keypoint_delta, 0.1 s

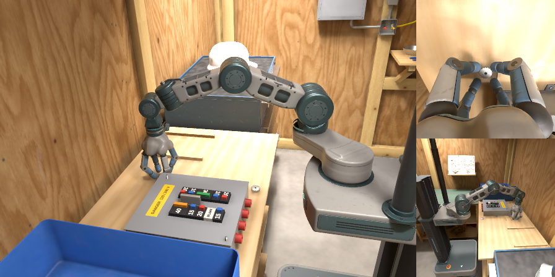R -210 678 1030, 1 100 0, 49 0 -87, 36, tips 0 -28 157, 27 0 157, 0 27 157, -27 0 158. Base. Camera 704, -3 47 88, 100 6 0

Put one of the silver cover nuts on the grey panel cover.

R500508500512499478487499522t500511500i489500500m500489500r511500500 B500500500
